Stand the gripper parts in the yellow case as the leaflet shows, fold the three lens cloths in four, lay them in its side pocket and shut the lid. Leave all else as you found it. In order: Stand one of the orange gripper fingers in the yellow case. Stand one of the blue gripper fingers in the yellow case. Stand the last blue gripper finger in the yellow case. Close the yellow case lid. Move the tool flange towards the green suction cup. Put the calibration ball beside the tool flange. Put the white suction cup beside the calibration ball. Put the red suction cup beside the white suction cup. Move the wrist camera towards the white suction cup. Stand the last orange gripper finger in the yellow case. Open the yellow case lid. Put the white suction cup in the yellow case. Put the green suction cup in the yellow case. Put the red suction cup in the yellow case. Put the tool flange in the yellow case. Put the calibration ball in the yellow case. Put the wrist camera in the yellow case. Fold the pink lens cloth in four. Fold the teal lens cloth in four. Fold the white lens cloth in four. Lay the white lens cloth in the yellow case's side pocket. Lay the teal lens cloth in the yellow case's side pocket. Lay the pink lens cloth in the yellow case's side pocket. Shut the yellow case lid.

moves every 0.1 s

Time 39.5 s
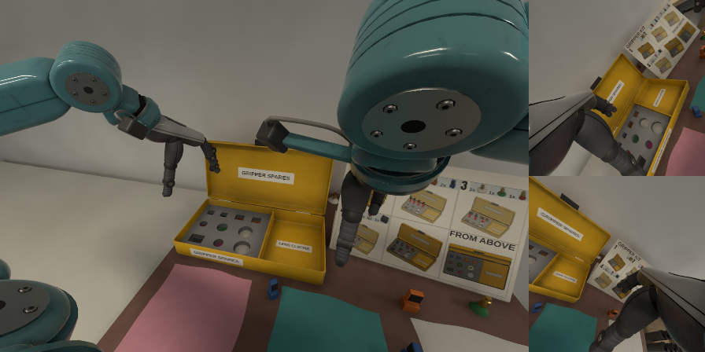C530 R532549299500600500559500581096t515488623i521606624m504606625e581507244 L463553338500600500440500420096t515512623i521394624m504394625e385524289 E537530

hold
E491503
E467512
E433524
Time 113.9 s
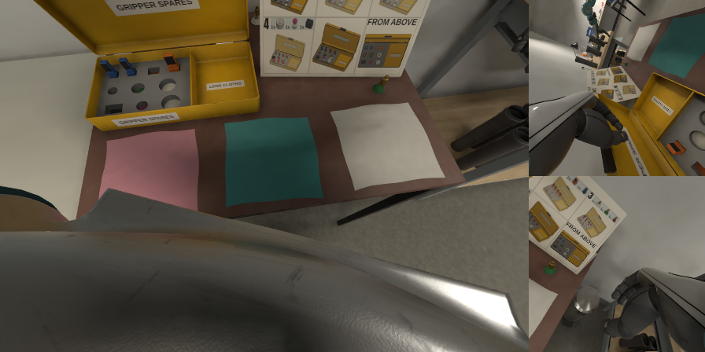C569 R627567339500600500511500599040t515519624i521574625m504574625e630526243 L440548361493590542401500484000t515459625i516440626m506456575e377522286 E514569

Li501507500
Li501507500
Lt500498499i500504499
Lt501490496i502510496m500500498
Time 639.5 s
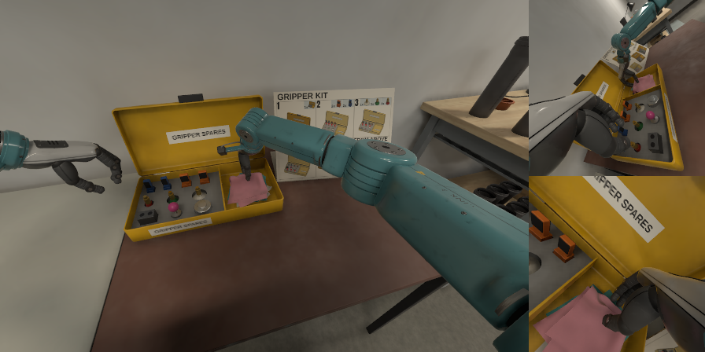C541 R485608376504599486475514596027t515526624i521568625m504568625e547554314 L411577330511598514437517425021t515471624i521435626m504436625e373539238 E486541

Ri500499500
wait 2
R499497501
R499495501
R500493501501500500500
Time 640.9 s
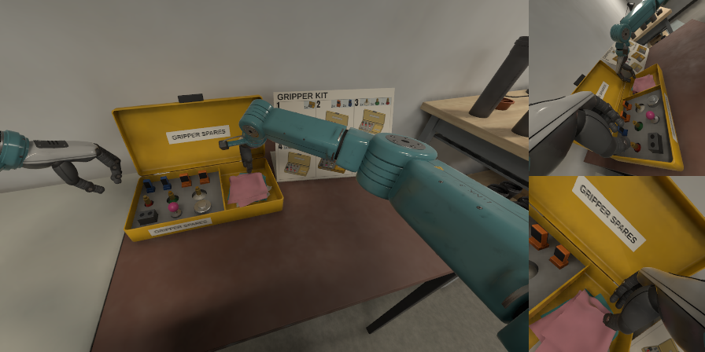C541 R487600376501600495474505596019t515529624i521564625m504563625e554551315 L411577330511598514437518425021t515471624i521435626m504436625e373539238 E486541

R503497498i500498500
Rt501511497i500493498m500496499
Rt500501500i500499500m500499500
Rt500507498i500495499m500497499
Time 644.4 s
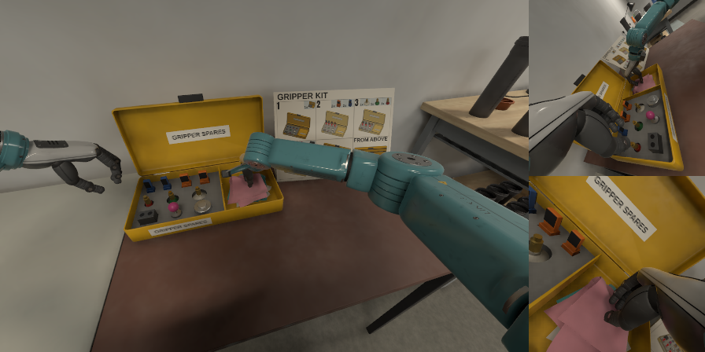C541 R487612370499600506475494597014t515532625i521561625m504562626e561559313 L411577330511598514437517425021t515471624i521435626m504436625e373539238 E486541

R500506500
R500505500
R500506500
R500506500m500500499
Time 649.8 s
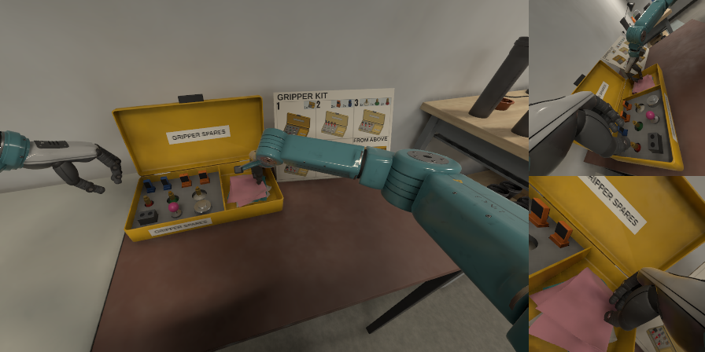C541 R494611373499600505475495597014t515532625i521561625m504561625e566558313 L411577330511598514437517425021t515471624i521435626m504436625e373539238 E486541

R500506500
R500506500
R500506500
R500506500
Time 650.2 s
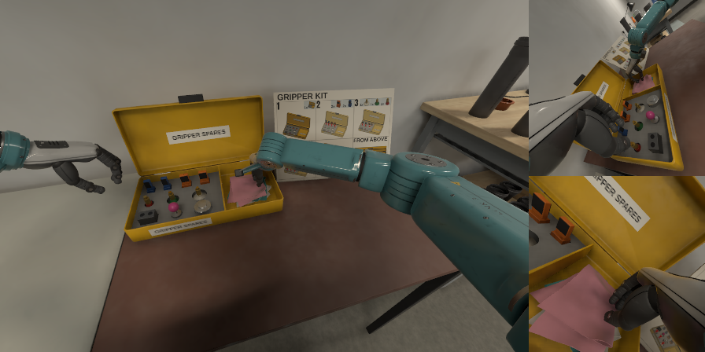C541 R494613373499600505475495597013t515532625i521561625m504561625e566560313 L411577330511598514437517425021t515471624i521435626m504436625e373539238 E486541

R500506500
R500506500m500501501
R500507500
R500507500
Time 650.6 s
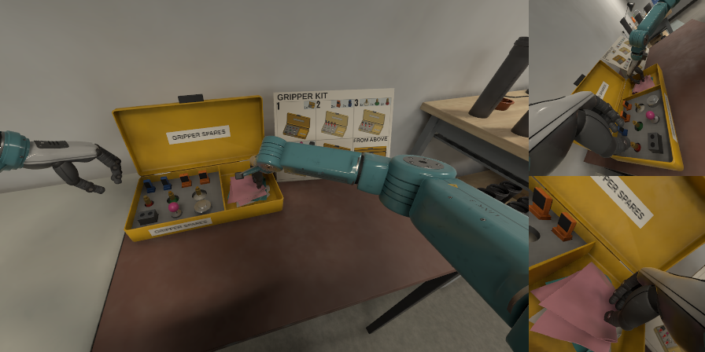C541 R494615373499600505475495597014t515532625i521561625m504561625e566561313 L411577330511598514437517425021t515471624i521435626m504436625e373539238 E486541

R500500500t500500499
hold
hold
Rt500499500
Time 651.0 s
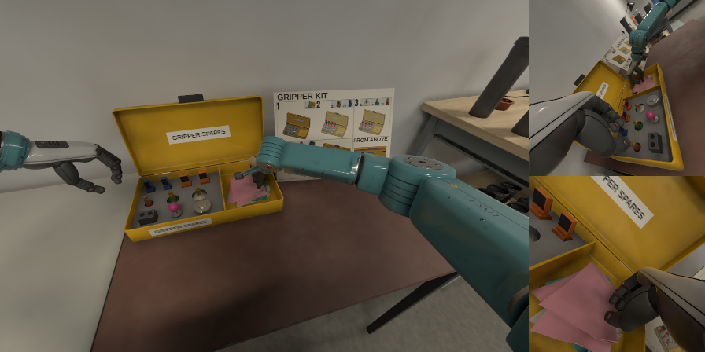C541 R494615373499600505475495597014t515533624i521561625m504561625e566561313 L411577330511598514437517425021t515471624i521435626m504436625e373539238 E486541

hold
hold
R500500500
R500495500
R500490500
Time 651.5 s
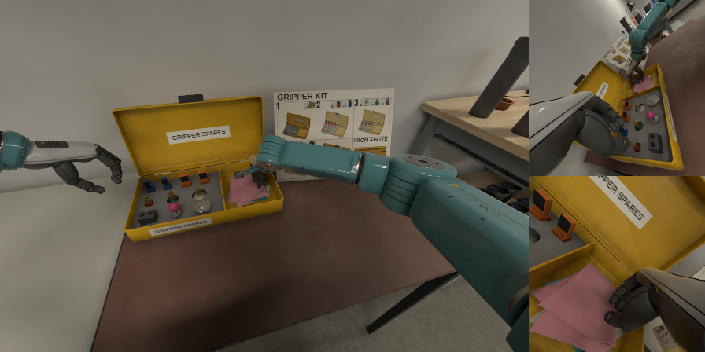C541 R494614373499600505475495597014t515532624i521561625m504561626e566560313 L411577330511598514437517425021t515471624i521435626m504436625e373539238 E486541

R500484500
R500480500
R501478499
R502478497501499501500
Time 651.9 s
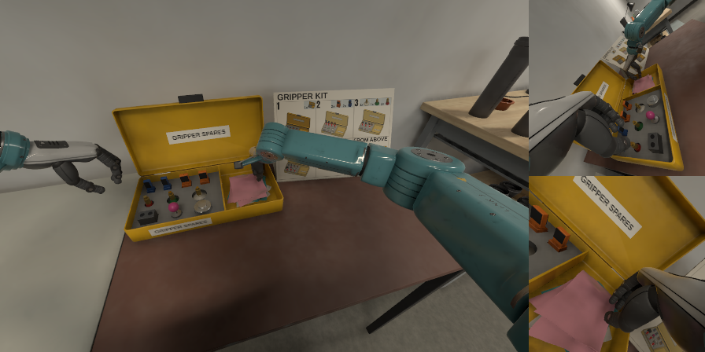C541 R494605372499600505474495597014t515532624i521561625m504562626e567557313 L411577330511598514437517425021t515471624i521435626m504436625e373539238 E486541

R504480494
R507483491500498500500
R508485488499497500500
R510486487499496499500
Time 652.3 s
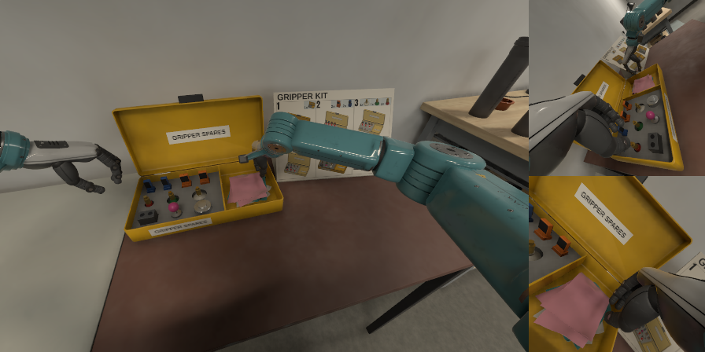C541 R497598368498600505471494596014t515532624i521561625m504562626e573554313 L411577330511598514437518425021t515471624i521435626m504436625e373539238 E486541

R510488488500496499500e516491498
R508490489500497500500
R506492491500498500500
R505494493
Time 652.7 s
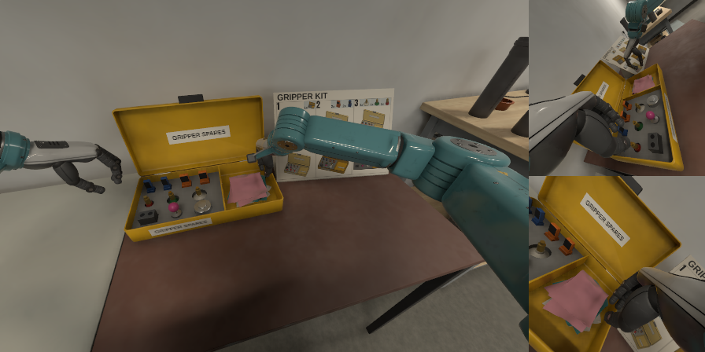C541 R501594364499600506467494594014t515532624i521561625m504562626e578552312 L411577331511598514437518425021t515471624i521435626m504436625e373539238 E486541

R502497497499499500500
R501499499
hold
hold
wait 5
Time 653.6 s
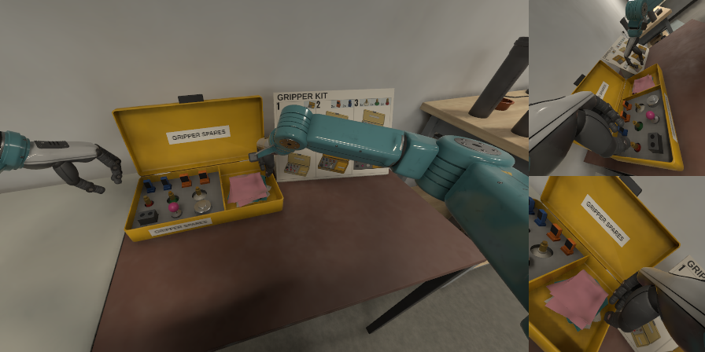C541 R501594363498600505466495594014t515532624i521561625m504562626e579551312 L411577330511598514437517425021t515471624i521435626m504436625e373539238 E486541

R503499497501499500500t500497500i500503500m500503499 L503495505502498499500t500502500i500498500m500497500
R508498494501497500500t500492500i500509500m500508499 L507489511504495498500t500508500i500492500m500492500
R512497491501496501500t500487500i500513500m500513500 L511484517505492497500t500513500i500487500m500487500
R514496490501495501500t500484500i500516500m500516500 L513481520506491497500t500517500i500484500m500484500
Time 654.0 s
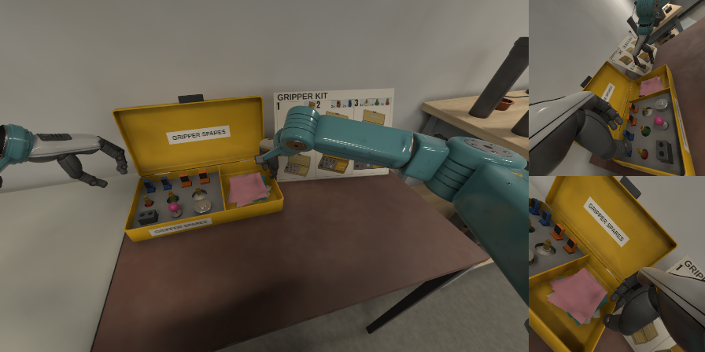C541 R504593361498600506463493593030t515525624i521570625m504570625e584551311 L414573335513597519442523422036t515478624i521428626m504428625e374538240 E486541

R515496489502495501500t500482500i500517500m500517500 L513480521507490497500i500488500m500488500
R515495489502495501500t500482500i500517500m500517500 L513480521507490497500
R515495489501494501500t500482500i500517500m500517500 L514480521507490496500
R516496489501494501500t501484500i500516500m500517500 L514480522507490496500
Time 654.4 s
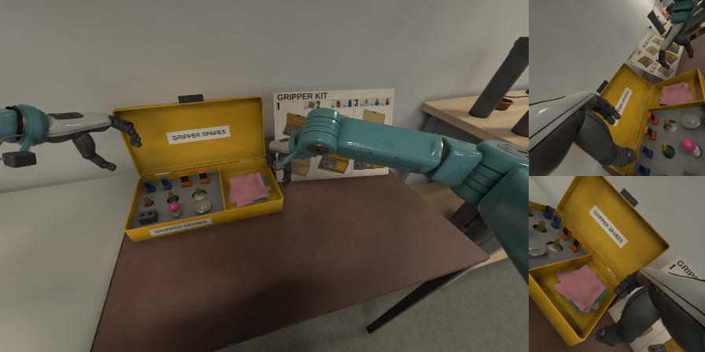C541 R510591356496600509456490589075t515502624i521592626m504592625e593551307 L420564345514594530456533417059t515490624i521416626m504416625e376535244 E486541

R516496489501495501500t501485499m500515500 L514480522507490497500
R515496489501495500500i500507499m500509500 L513480522507490497500
R515496489501495500500t500496499i500504499 L513480521507490496500
R515496488501495501500 L513481522507490497500e511490515
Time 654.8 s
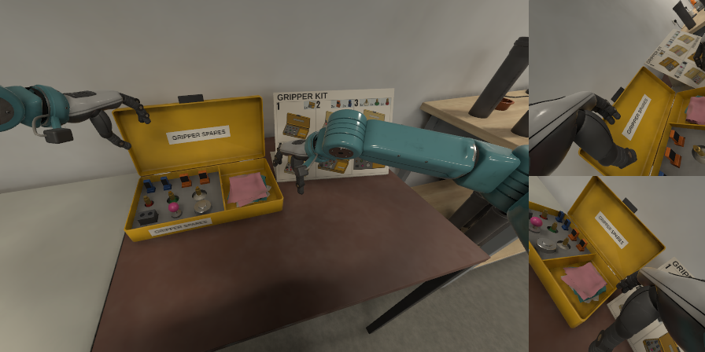C541 R517589352494599510449488585096t516488623i521605625m504606626e602550302 L425556354513590541470543415060t515491624i521416626m504416625e379532250 E486541

R515496488501495501500 L514483524507490497500
R516496489501495501500 L515486525506491498500
R515497489501494501500 L515490527504492499500
R515498489501494501500 L515493529504492499500
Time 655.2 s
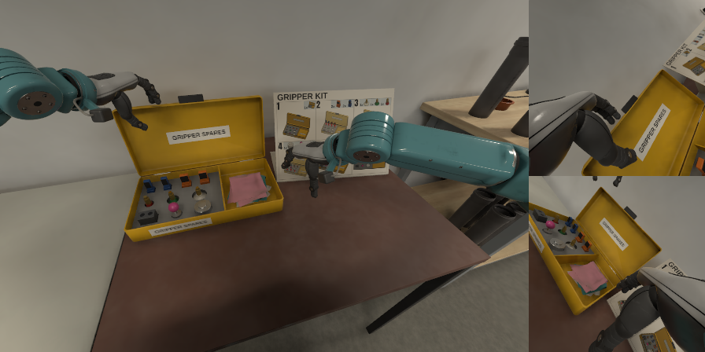C541 R524587347492599512443485581096t515488623i521605625m504606625e610549296 L431549365510586550483551416060t515491624i521416626m504416625e386530259 E486541

R516498488502494502500 L515495529503492499500
R516498488502494502500 L515497529503493500500
R516498488501494501500 L515496529503493500500
R515498489501494501500 L515496529503493500500
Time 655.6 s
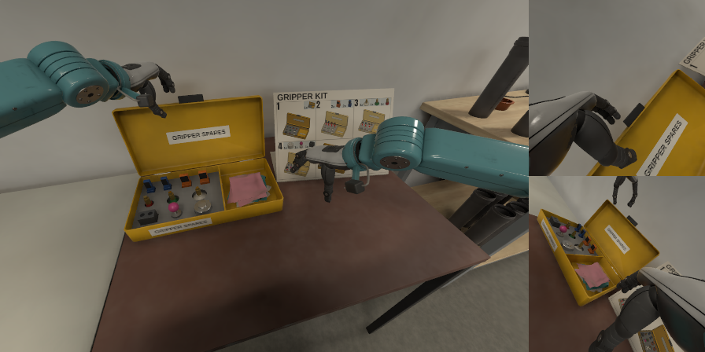C541 R530586342488598514436482575096t515488623i521605625m504606625e618547287 L438547378505584554492554416060t515491624i521416626m504416625e397530269 E486541

R515498489501494502500 L515496530504493500500
R516499488501494502500 L515498529503493500500
R516499488502494502500 L513505528502494500500
R515499489502494502500 L511513525500495500500
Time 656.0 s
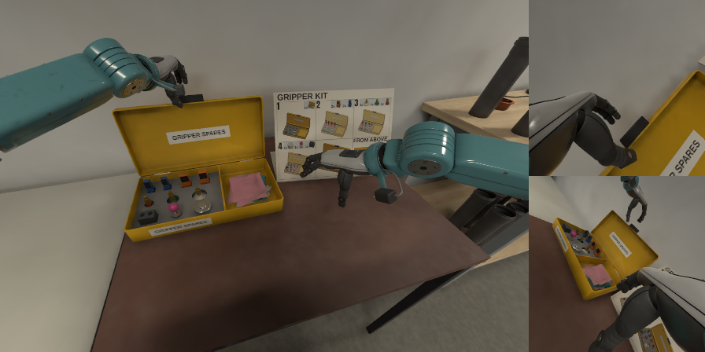C541 R537586337484598515430478569096t515488623i521605625m504606625e625544278 L443547391500582557501557418060t515491624i521416626m504416625e412531278 E486541

R515499489501494502500 L507522518498496500500e528506512
R515498488501494501500 L503528511497498501500e519507508
R514498489501495501500 L500529508496499501500
R512499491501495501500 L500527506496499500500
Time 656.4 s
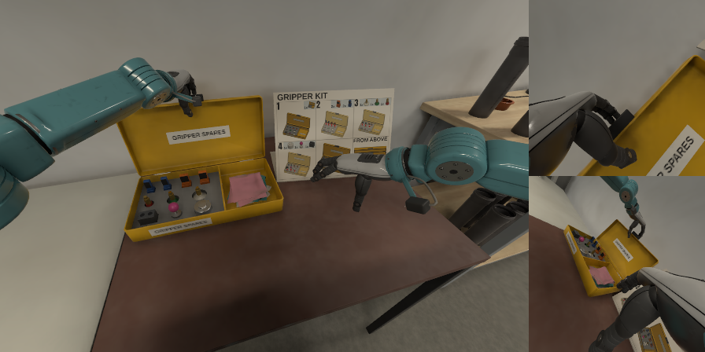C541 R543585332481597516425475562096t515488623i521605625m504606625e629541269 L445558396498585553503553415060t515491624i521416626m504416625e422535282 E486541

R510500493501496501500 L501521505497499500500
R507499495501497501500 L500515503498500500500
R504499497 L500507501499500500500
hold
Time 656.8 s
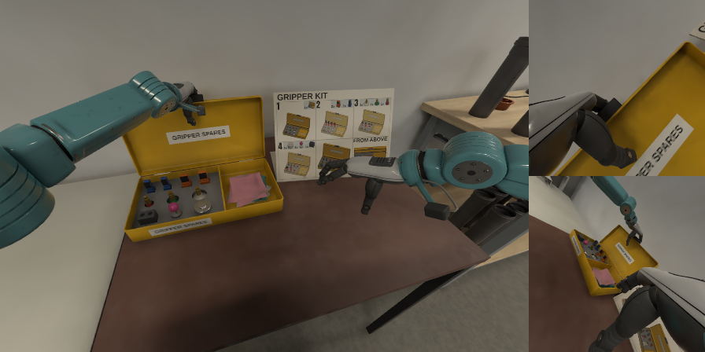C541 R546585330479596516423473558096t515488623i521605625m504606625e631540264 L445565398498587550504550414060t515491624i521416626m504416625e425538283 E486541

hold
hold
hold
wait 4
L501499496499500500500t500494500i500504500m500505500
